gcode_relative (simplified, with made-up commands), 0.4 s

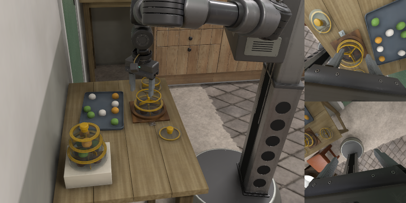R 351 -162 333, 0 0 -100, 0 -100 0, 110. L 457 250 107, 0 0 -100, 91 -40 0, 65. Base. Camera 349 1200 687, 6 -83 -55, -100 -9 2

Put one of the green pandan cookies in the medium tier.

T2 G91 G1 X63.6 Y52.1 Z-34.6 A0.0 B0.1 C-16.2 S32.0
